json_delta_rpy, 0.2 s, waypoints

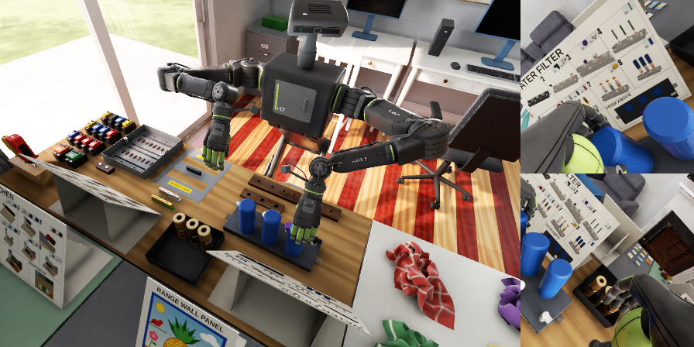R 428 -117 268, 0 0 -100, 97 26 0, 53, tips 15 13 124, 21 81 125, 4 80 125, -12 81 122, -28 83 109. L 492 202 162, -1 0 -100, -99 -13 1, 51, tips 18 -14 124, 21 -79 125, 4 -80 125, -12 -73 121, -28 -76 109. Base. Camera 966 264 891, -63 -28 -72, -45 89 5

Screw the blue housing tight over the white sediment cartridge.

{"right": {"position": {"x": 0.1, "y": 0.1, "z": 0.2}, "thumb": {"thumb_x": 0.1, "thumb_y": 0.1, "thumb_z": 0.0}, "middle": {"middle_x": 0.0, "middle_y": 0.7, "middle_z": -0.1}, "ring": {"ring_x": 0.0, "ring_y": 0.2, "ring_z": 0.0}, "little": {"little_x": -0.1, "little_y": -0.3, "little_z": 0.0}}, "left": {"position": {"x": -0.8, "y": 2.3, "z": -0.9}, "rotation": {"roll": -0.2, "pitch": -0.5, "yaw": -22.5}, "grip": 0.38, "thumb": {"thumb_x": -2.0, "thumb_y": -38.9, "thumb_z": -12.0}, "index": {"index_x": -0.6, "index_y": 21.5, "index_z": -4.7}, "middle": {"middle_x": 0.3, "middle_y": 13.2, "middle_z": -3.0}, "ring": {"ring_x": 0.4, "ring_y": 3.0, "ring_z": -0.7}, "little": {"little_x": 0.1, "little_y": 0.2, "little_z": 0.0}}}
